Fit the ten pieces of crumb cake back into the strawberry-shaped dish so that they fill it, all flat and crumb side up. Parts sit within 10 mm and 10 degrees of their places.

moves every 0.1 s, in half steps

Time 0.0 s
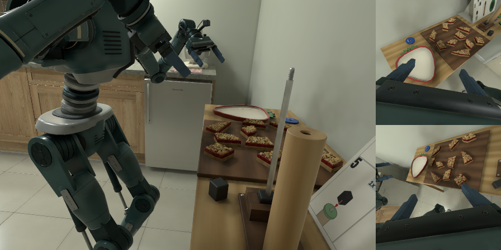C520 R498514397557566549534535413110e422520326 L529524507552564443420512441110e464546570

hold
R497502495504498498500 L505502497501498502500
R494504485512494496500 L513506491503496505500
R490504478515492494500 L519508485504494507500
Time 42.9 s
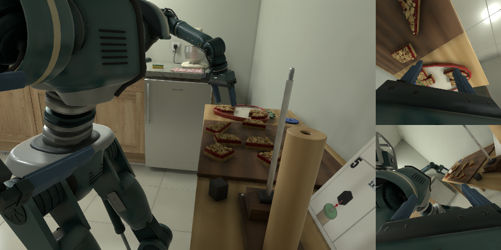C520 R465523317543500590572560466110e394558314 L543559477532594511447507584075e477486525

L525500441507530492500
L531500438505530493500
L526500434504530495500
L519500429503530496500
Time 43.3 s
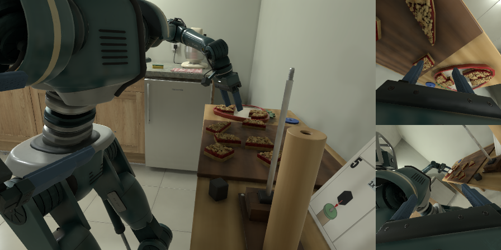C520 R465523317543500590572560466110e394558314 L548559464539592507468506594071e488496523

L513502423502530499500
L508500421500532500500
L498500420501532502500
L488500418500530504500
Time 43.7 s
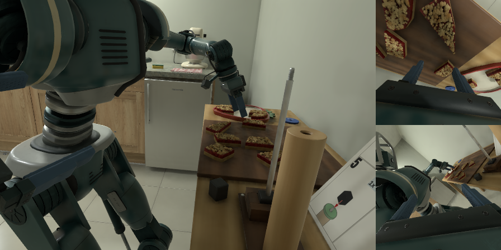C520 R465523317543500590572560466110e394558314 L549559447539592499491505599071e501507518

L481500417502530508500
L476502420503530510500
L466502423502532512500
L459500427503532514500
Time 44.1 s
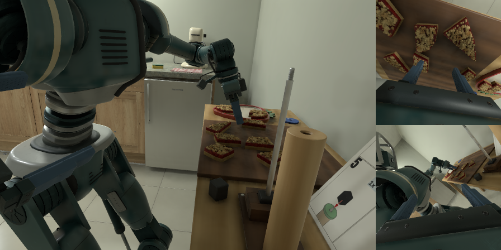C520 R465523317543500590572560466110e394558314 L544559430532594492514504599071e513517508

L453500432505530513500e552524445
L448502437506530515500
L445500443507530517500
L447500447509532518500
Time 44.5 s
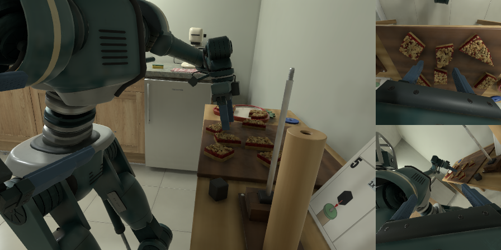C520 R465523317543500590572560466110e394558314 L533559416519598490536502593071e524523495

L462502441509532518500e548504429
L480506436509530518500e551482425
L489510440511526517500e546476428
L492512450509522513500e531488436
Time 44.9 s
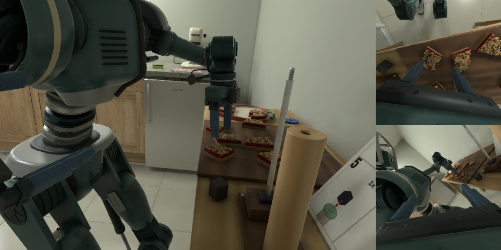C520 R465523317543500590572560466110e394558314 L527561403505600496556501583071e534521479

L494514463507516510500
L496514475506512506500
hold
L499504498
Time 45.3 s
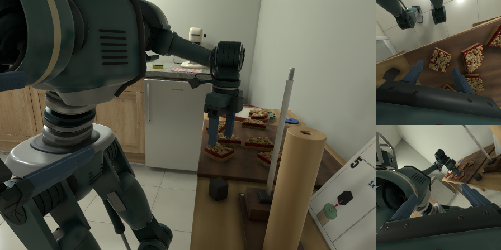C520 R465523317543500590572560466110e394558314 L526563398500600500563500578071e537521471

hold
L500500500
L500502500
L502516504498500501500
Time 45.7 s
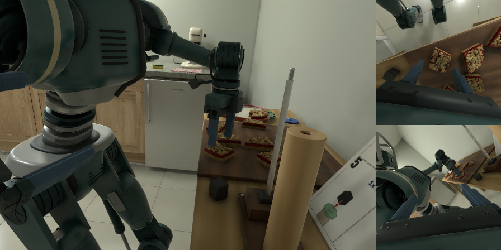C520 R465523317543500590572560466110e394558314 L526563398500600500563500578071e537522471

L501532506499500503500
L501538506
L501534502
L500522500
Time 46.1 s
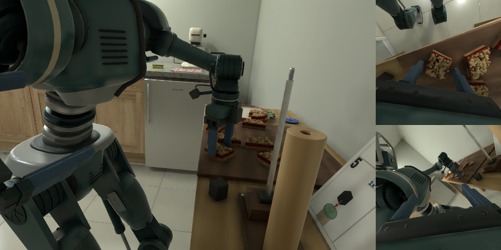C520 R465523317543500590572560466110e394558314 L526570399499600499563501578071e535525473

hold
hold
L502498499500500500495
hold
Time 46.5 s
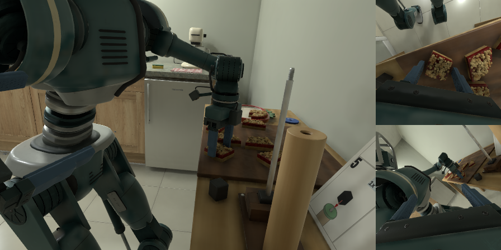C520 R465523317543500590572560466110e394558314 L526571399498600499563502578066e535525474

L500500500500500500495
hold
L500500500500500500495
hold
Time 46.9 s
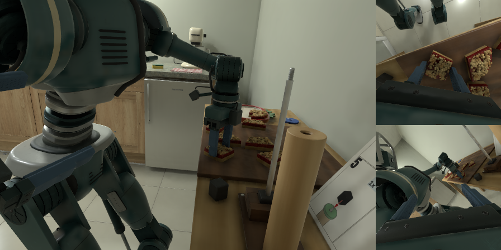C520 R465523317543500590572560466110e394558314 L526571399498600499563502578058e535525474

L500500500500500500495
hold
L500498500
L500484500
